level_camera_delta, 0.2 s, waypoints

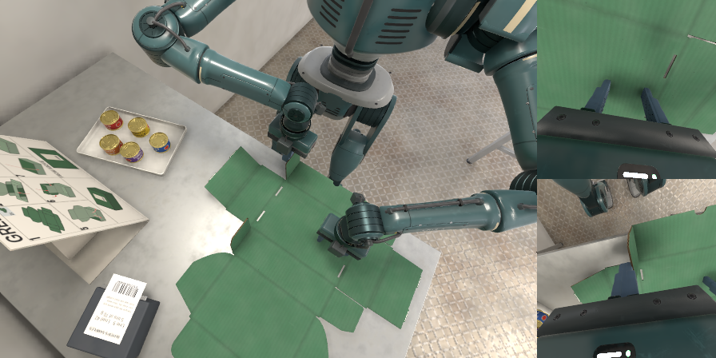R 88 589 355, 0 100 0, 83 0 -56, 0. L 209 656 129, 0 100 -1, 83 0 -56, 55. Base. Camera 670, 6 90 43, 100 -6 0

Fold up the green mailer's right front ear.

R534522475500500500501 L501514500500500500501 B500500500
